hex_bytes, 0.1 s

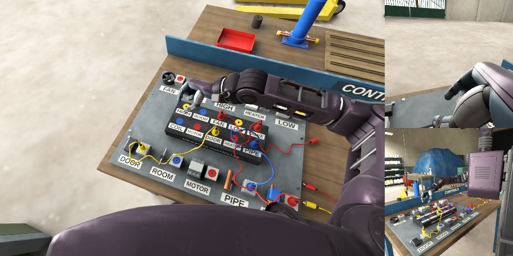R -27 421 301, -58 78 -23, -51 -13 85, 16, tips 12 20 104, 12 59 106, 5 37 62, -9 33 56, -18 33 50. Base. Head 0 62. Camera 608, 0 88 47, 100 0 0

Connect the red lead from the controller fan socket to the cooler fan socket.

71E73A733787765888CEF800800800800800800800800800800800800800800800800800800800800
